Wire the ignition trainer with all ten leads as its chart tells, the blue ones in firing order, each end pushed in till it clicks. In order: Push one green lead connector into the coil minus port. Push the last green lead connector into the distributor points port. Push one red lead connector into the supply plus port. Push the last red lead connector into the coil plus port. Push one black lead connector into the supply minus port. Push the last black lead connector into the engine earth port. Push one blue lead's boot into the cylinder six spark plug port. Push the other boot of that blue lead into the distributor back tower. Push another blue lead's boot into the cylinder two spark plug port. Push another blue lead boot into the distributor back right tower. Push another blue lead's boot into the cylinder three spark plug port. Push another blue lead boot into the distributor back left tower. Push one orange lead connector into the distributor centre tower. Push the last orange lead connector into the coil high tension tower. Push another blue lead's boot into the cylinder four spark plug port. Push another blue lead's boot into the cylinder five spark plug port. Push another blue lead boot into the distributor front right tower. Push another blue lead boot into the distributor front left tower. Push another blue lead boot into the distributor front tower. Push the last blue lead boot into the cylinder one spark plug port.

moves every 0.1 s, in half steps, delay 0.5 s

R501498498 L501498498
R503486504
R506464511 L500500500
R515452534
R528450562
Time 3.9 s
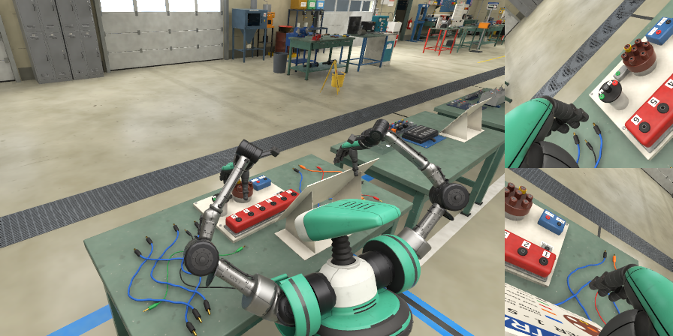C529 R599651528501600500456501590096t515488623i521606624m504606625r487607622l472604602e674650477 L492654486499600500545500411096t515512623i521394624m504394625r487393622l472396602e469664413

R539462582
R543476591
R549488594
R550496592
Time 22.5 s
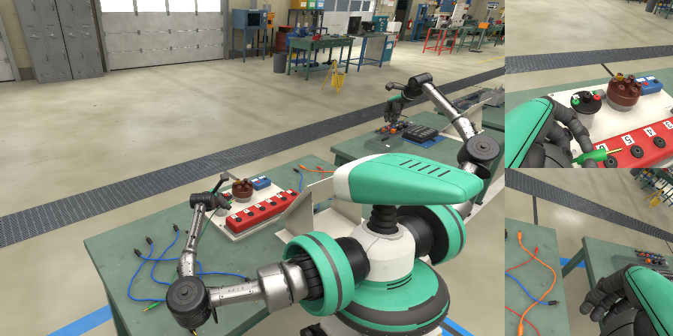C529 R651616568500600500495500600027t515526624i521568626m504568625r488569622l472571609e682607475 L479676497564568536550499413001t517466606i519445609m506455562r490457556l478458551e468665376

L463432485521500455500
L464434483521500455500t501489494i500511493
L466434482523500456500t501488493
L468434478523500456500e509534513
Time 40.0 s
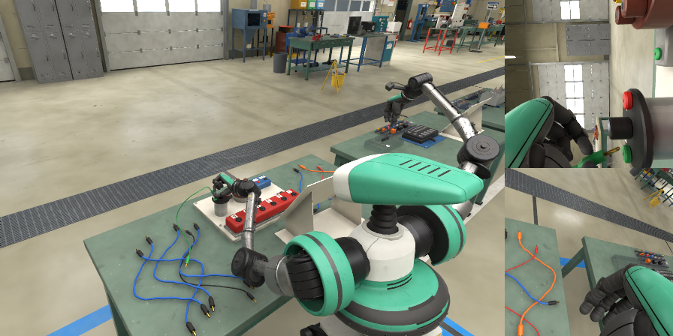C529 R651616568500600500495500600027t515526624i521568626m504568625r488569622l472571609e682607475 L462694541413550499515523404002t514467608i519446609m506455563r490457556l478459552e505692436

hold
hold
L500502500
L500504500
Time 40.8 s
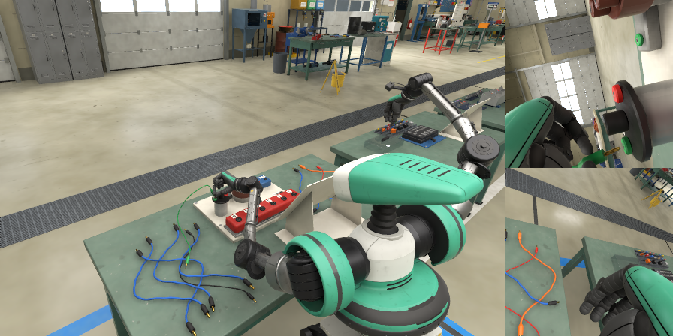C529 R651616568500600500495500600027t515526624i521568626m504568625r488569622l472571609e682607475 L462693541411544490516511402002t514467608i519446609m506455563r490457556l478459552e506689439

L500508500
L501506498
L501506498t502492495i502508495l500500499
Lt502490495i502509494
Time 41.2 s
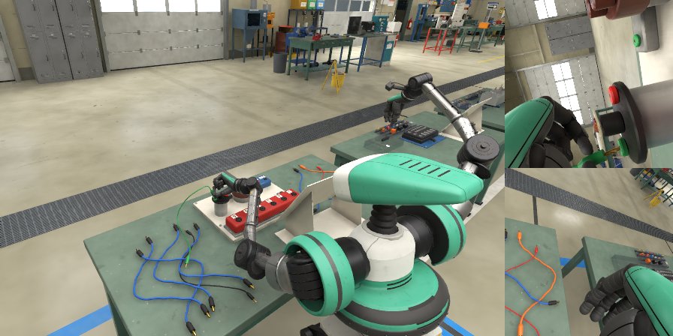C529 R651616568500600500495500600027t515526624i521568626m504568625r488569622l472571609e682607475 L462695541411544490516511402002t514467608i519446609m506455563r490457556l478459552e506690439

Lt502489494i502510493
Li501511493
Lt502488493i502512492
Li502511493
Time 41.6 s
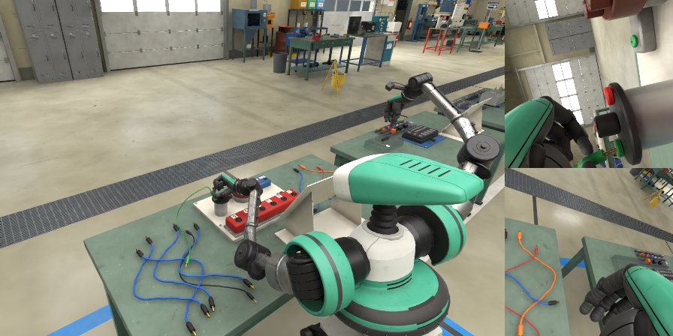C529 R651616568500600500495500600027t515526624i521568626m504568625r488569622l472571609e682607475 L462695541411544490516512402002t514467608i519446609m506455563r490457556l478459552e506690439

Lt501489494i500509495
Lt502490495
L503500499t503491495i502508495
L506500501i499507496
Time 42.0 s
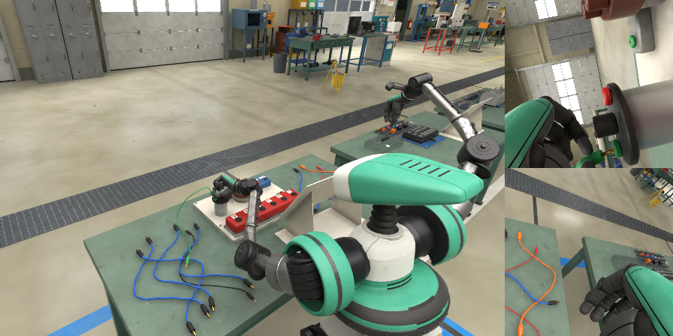C529 R651616568500600500495500600027t515526624i521568626m504568625r488569622l472571609e682607475 L462696541411544490516512402001t514466607i520446608m506455563r490457556l478459551e506690439

L509502500i498506496
L509502500t503493496
L508500502i501507496
L508502502
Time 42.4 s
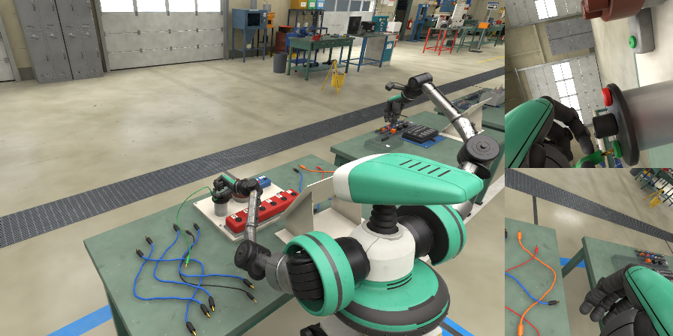C529 R651616568500600500495500600027t515526624i521568626m504568625r488569622l472571609e682607475 L462696541411544490516512402000t513466607i522446608m506455563r490457556l478459551e507690439

L504504500
L503508499
L500510500
L500510500i499506496
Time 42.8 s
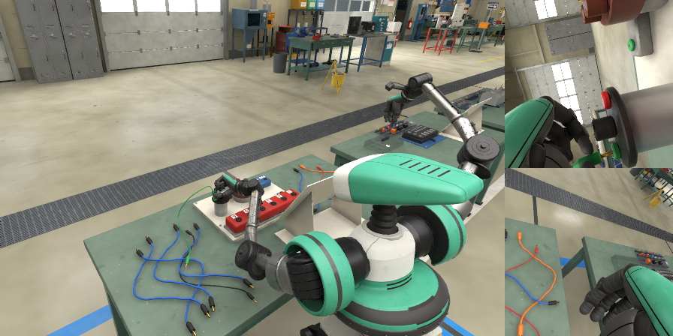C529 R651616568500600500495500600027t515526624i521568626m504568625r488569622l472571609e682607475 L464696542411544490516511402001t513466607i519445609m506455563r490457556l478459551e507690439

L498508499
Li500507496
hold
hold
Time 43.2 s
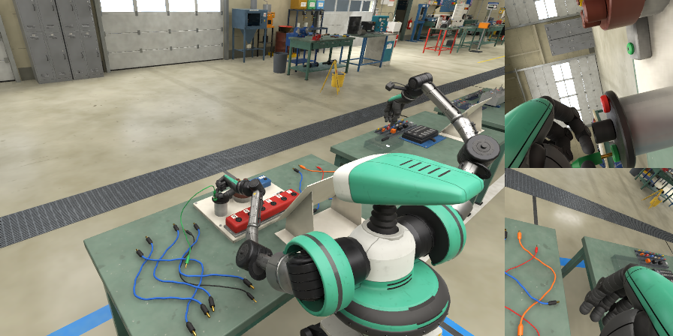C529 R651616568500600500495500600027t515526624i521568626m504568625r488569622l472571609e682607475 L465697542411544490516511402001t514466607i521446608m506455563r490457556l478459551e508691439

hold
hold
L497500501496500500500
L496500503494498499500
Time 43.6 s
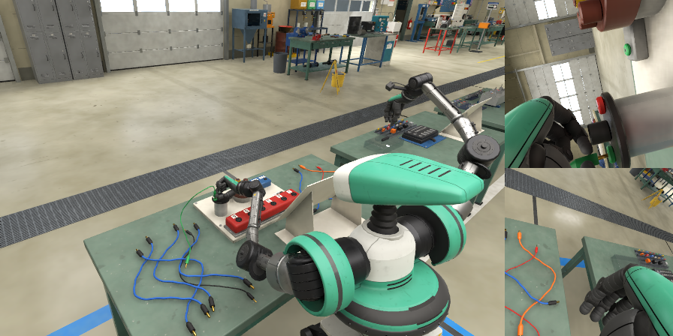C529 R651616568500600500495500600027t515526624i521568626m504568625r488569622l472571609e682607475 L465698542410544490516511402001t513466607i519445608m506455563r490457556l478459551e508691439

L496504503496492498500
hold
L498506499500502500500
L499508497500510500500
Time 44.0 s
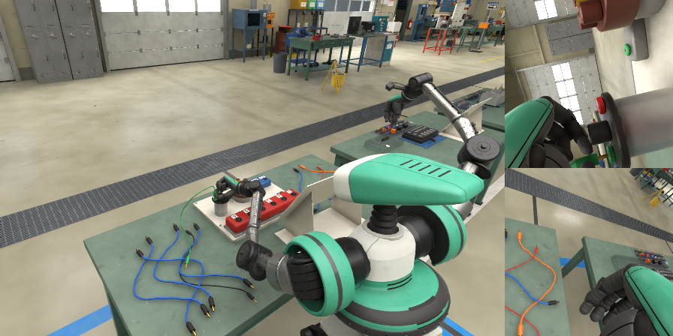C529 R651616568500600500495500600027t515526624i521568626m504568625r488569622l472571609e682607475 L465697542410543490516511402001t513466607i519445608m506455563r490457556l478459551e508690439

L497510496500514500500
L496508498
L498508499500498500500
L498510499498492499500
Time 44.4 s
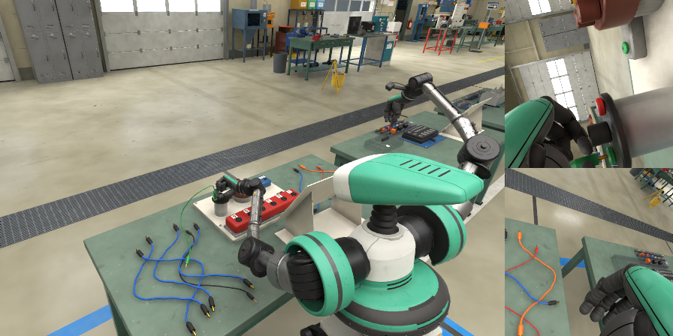C529 R651616568500600500495500600027t515526624i521568626m504568625r488569622l472571609e682607475 L464698542411544486519509402001t514466607i519445608m506455563r490457556l478459551e509689441

L497512501
L498512499500498500500
hold
hold
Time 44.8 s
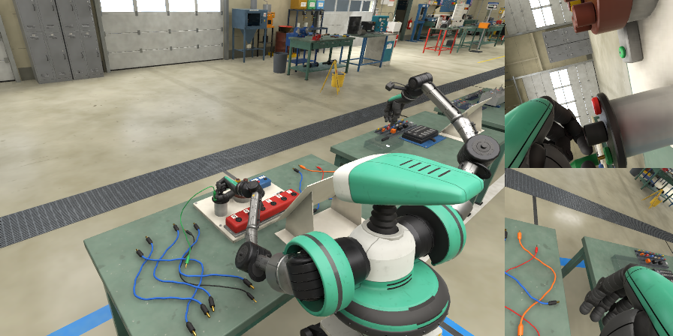C529 R651616568500600500495500600027t515526624i521568626m504568625r488569622l472571609e682607475 L465699542410544492513509401001t514466607i519445608m506455563r490457556l478459551e508691439

hold
hold
hold
Lt503490495i503511494m500500501l501500501
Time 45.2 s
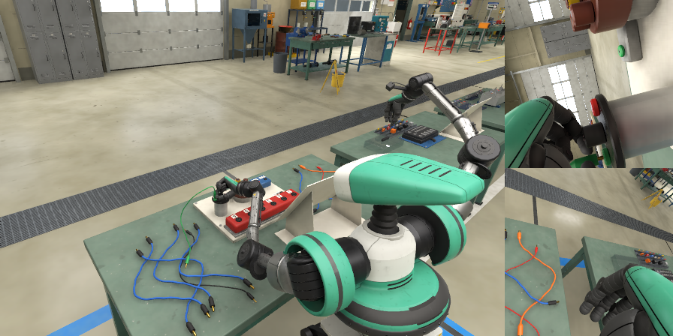C529 R651616568500600500495500600027t515526624i521568626m504568625r488569622l472571609e682607475 L465699542411543489516509402001t514466607i519445608m506455563r490457556l478459551e508691439

Lt503485492i503515490r500500501
L498506499498498499500t503484491i503516489
L498508499498496499500m500500499r500500499
L498510499i503516489r500500499l500500499
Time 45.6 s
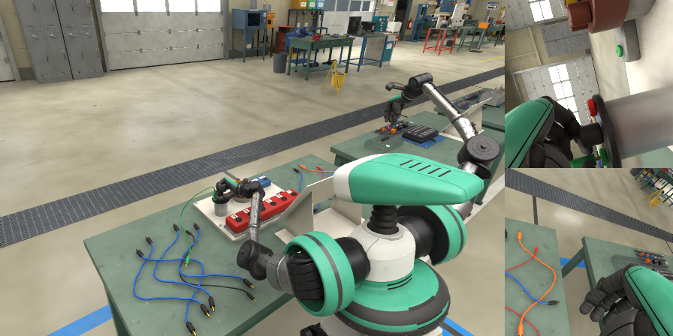C529 R651616568500600500495500600027t515526624i521568626m504568625r488569622l472571609e682607475 L465700542411543489516509402001t514466607i519445609m506455563r490457556l478459551e508691439

L498512499500500500500i502515490
L498512499500504500500
L499514497500506500500
L498516499
L498518499498500499500
L498518499498496499500
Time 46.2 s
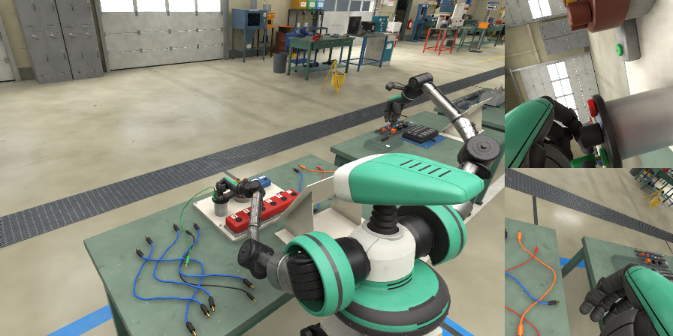C529 R651616568500600500495500600027t515526624i521568626m504568625r488569622l472571609e682607475 L465700542411543488518508402001t513466607i519445608m507455563r490457556l478459551e509690440

L498520499498494499500t503485491
L498520499
L496520498498500499500
L496520498498504499500
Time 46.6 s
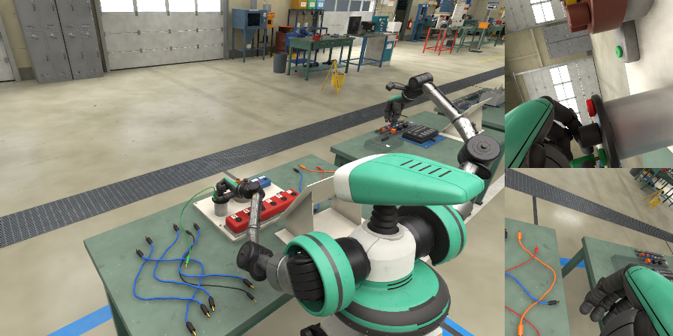C529 R651616568500600500495500600027t515526624i521568626m504568625r488569622l472571609e682607475 L465700542410543490515509402001t513466607i520445608m507455563r490457556l478459551e508691439

L496522498
L496524498
hold
Lt508484491i502515491
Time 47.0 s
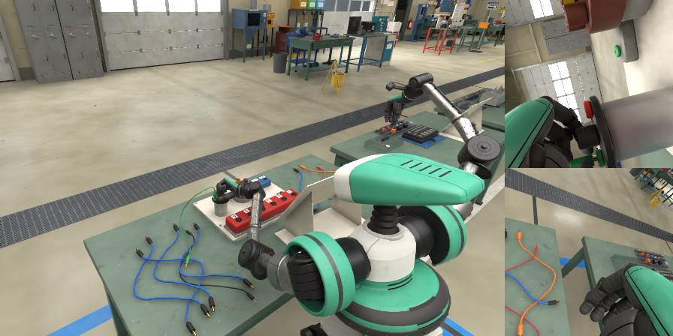C529 R651616568500600500495500600027t515526624i521568626m504568625r488569622l472571609e682607475 L465701542411543488518509402000t511466607i520445608m507455563r490457556l478459551e509691440

hold
L496522498496500498500
hold
hold
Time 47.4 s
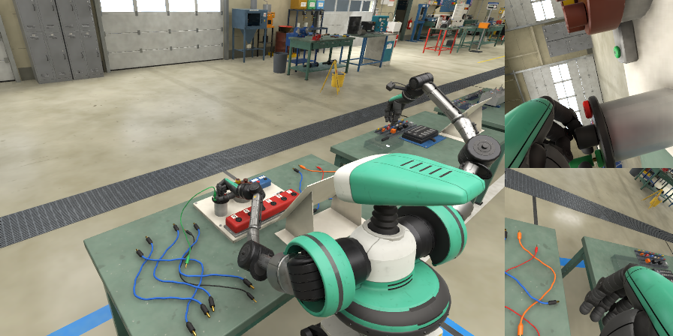C529 R651616568500600500495500600027t515526624i521568626m504568625r488569622l472571609e682607475 L465701542410543490516510402000t511465607i519445608m507455563r490457556l478459551e509691439

L495522497
L493522497498502499500
L493524497498508499500
L494524495496512498500
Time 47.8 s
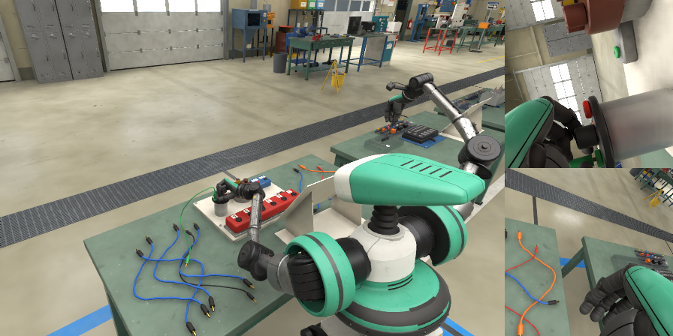C529 R651616568500600500495500600027t515526624i521568626m504568625r488569622l472571609e682607475 L465701542410543490516510402000t511465607i519445608m507455563r490457556l478459551e509691439

L494526495496512498500e480512477
L493526497498514499500
L493528497498514499500
L493528497496512500500
hold
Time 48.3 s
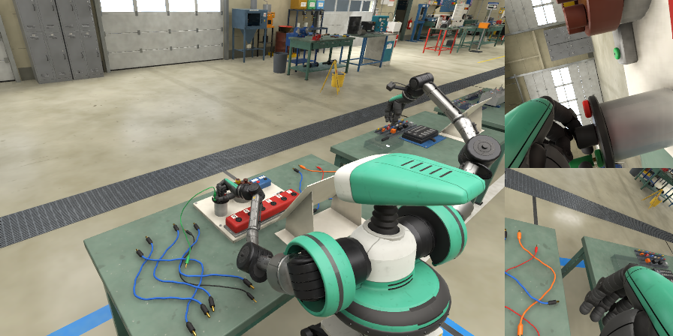C529 R651616568500600500495500600027t515526624i521568626m504568625r488569622l472571609e682607475 L465701542410543494511510401000t511465607i519445609m507455563r490457556l478459551e507693437

hold
L495516497
L495508497t506489495i502513494
L495506497t502496499i501505498
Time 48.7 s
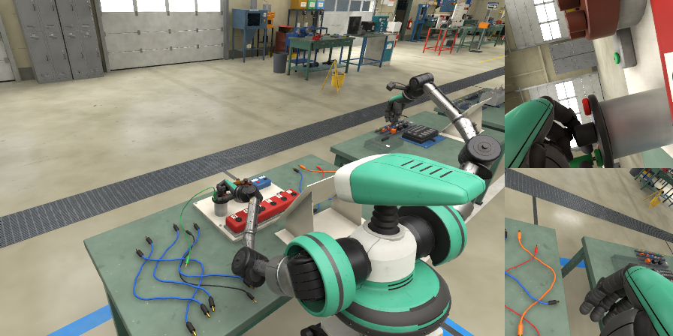C529 R651616568500600500495500600027t515526624i521568626m504568625r488569622l472571609e682607475 L465701542410543502503510401001t511465606i519444608m507455563r490457556l478459551e504694434

Lt499501500i500500499
Lt499502500i500499500
Lt499503501i500499500
Lt499503501i500498500
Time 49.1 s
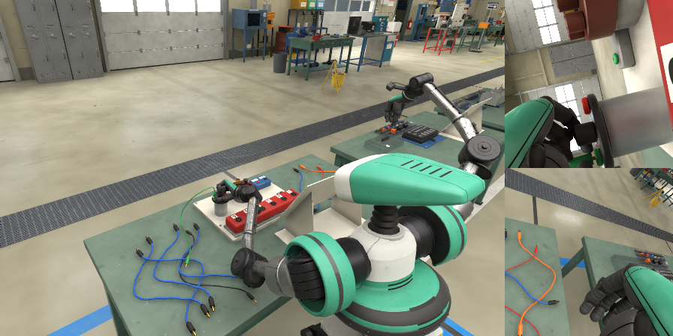C529 R651616568500600500495500600027t515526624i521568626m504568625r488569622l472571609e682607475 L465701542410544501503509400001t512465606i519444609m507455563r490457556l478459551e504694434

Lt501506501i500493500m500501502r500501501l500501501
Lt503503500i499492500m500501506r500501502
Lt505501500i499492500m500502507r500502506l500501504
Li499498500m500501507r500501504l501501504
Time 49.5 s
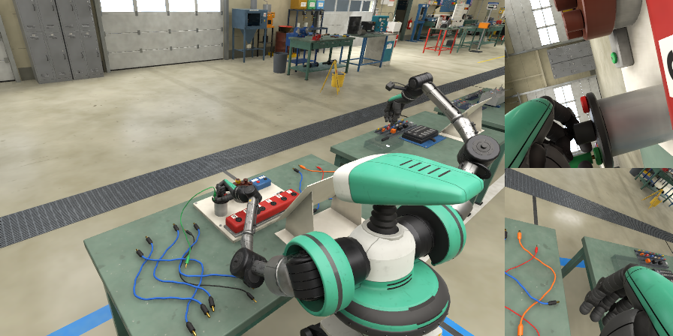C529 R651616568500600500495500600027t515526624i521568626m504568625r488569622l472571609e682607475 L464701542410543502502508400003t511467606i518442608m507455563r490457556l478459551e503694433

Lt503499500i500501500m500500506r500503504l501501506
L498492499r500502503
L496486498t501500500r500501503l501500504
L495482497
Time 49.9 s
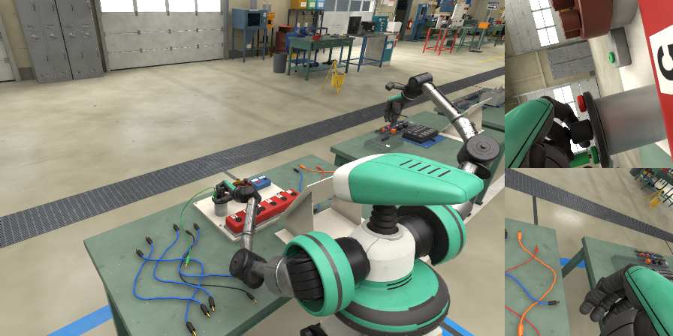C529 R651616568500600500495500600027t515526624i521568626m504568625r488569622l472571609e682607475 L464702542410544502502508400011t514471606i518435608m507456568r490459558l478460552e503694433

L495482497r500499502
L495484497m500500501
L496484498
L496484498r500500501
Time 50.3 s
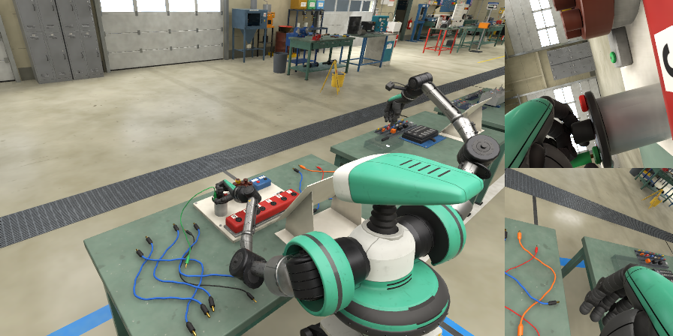C529 R651616568500600500495500600027t515526624i521568626m504568625r488569622l472571609e682607475 L464701542410543502501508400009t517470606i518435608m507457574r490461563l479461558e503694433

L496484498
L496490498
hold
hold
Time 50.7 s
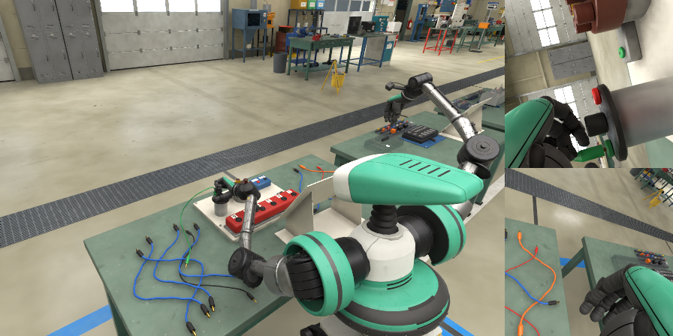C529 R651616568500600500495500600027t515526624i521568626m504568625r488569622l472571609e682607475 L463698541410543502502508400009t517470606i518435608m507457574r490460565l479461560e502693433

Lt500498500i500503500
Lt500495500i500505500
Li500505500
Li500505500
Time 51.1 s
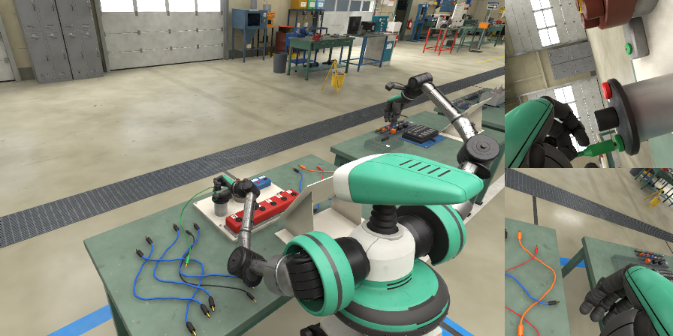C529 R651616568500600500495500600027t515526624i521568626m504568625r488569622l472571609e682607475 L462695541410543502502508400009t517470606i518435608m507457574r490460566l479461560e501692433

Li501505500
Lt500499500i501506500
Lt500498500i500500499
Lt500497500
hold
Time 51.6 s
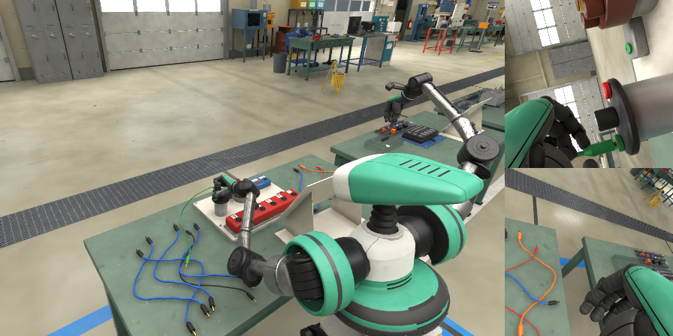C529 R651616568500600500495500600027t515526624i521568626m504568625r488569622l472571609e682607475 L462695541410543502502508400002t517465606i518441608m507457574r490460566l479461560e501692433

Lt500497500
Lt501498498i501505498m500500499r500499499l500500499
Lt501496497i501507497m500500497r500500497l500500497
Lt501496497i501507497
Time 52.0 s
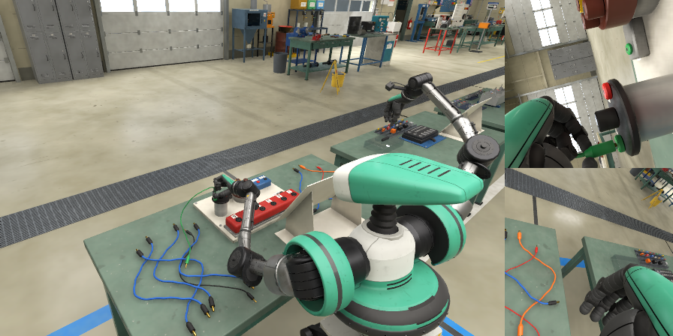C529 R651616568500600500495500600027t515526624i521568626m504568625r488569622l472571609e682607475 L462695541410543502502508400000t517464606i518443608m507457574r490460566l479461560e501692433

Lm500500497r500500497
Li501506498m500500497r500500497l501500498
Lt501495497i501506497m500500497r500500497l501499498
Lt501494497i501507496m500500497r500500497l501499498
Lt501492496i502508495m500500497r500500497l500500498
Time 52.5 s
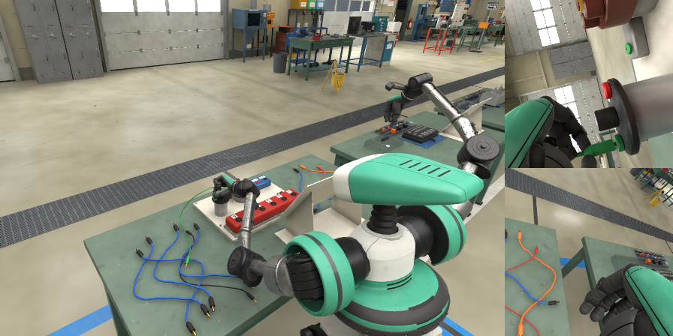C529 R651616568500600500495500600027t515526624i521568626m504568625r488569622l472571609e682607475 L462695541410543502502508400000t517462606i519443607m507456573r490460565l479461559e501692433

Lt501491495i502510494m500500497l500500498
Lt501489494i502511494m500500497r500499498l500500498
Li502512493m500500497l500499498
L503502499500498500500t502489494i502513493r499499499
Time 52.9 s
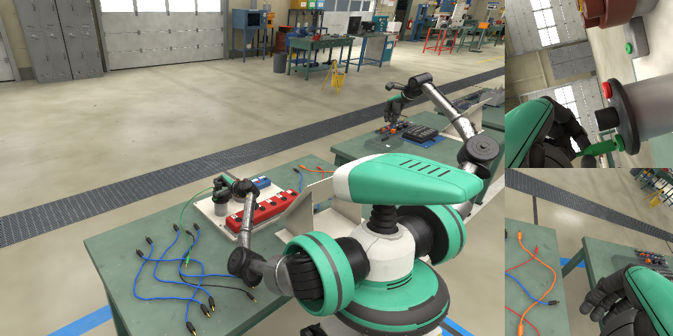C529 R651616568500600500495500600027t515526624i521568626m504568625r488569622l472571609e682607475 L462695541410543502502508400000t518461605i519444607m507456569r491460561l479460555e501692433

L503506499500496500500m500499498r499499499
L503508499500500500500t502489494l500499499
L501508498500504500500r500499499
L501510498500506500500
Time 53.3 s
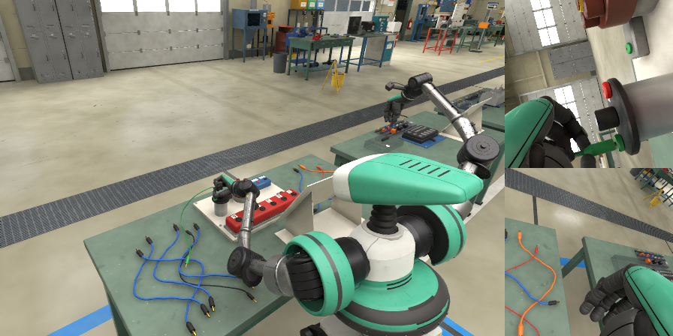C529 R651616568500600500495500600027t515526624i521568626m504568625r488569622l472571609e682607475 L462695541410543502502508400000t518460605i521444607m507456565r491460558l479460553e501692433

L501512498498506499500
L501514498498502499500t502488493r500498499
L501516498498496499500
L503518499497494501500
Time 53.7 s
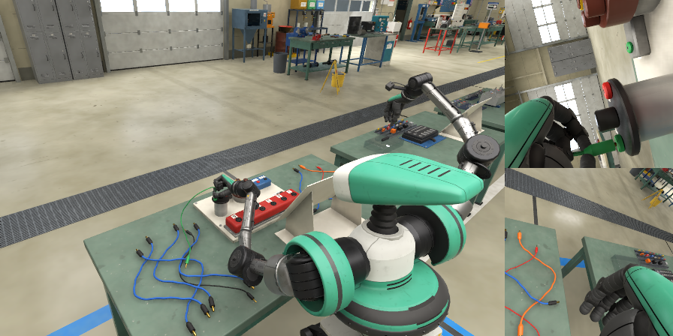C529 R651616568500600500495500600027t515526624i521568626m504568625r488569622l472571609e682607475 L462695541410543502502509400000t517460605i519445607m507455563r490459557l478459551e501692433

L503520499497494501500
L501522498498498499500
L501522498498504499500
L501524498
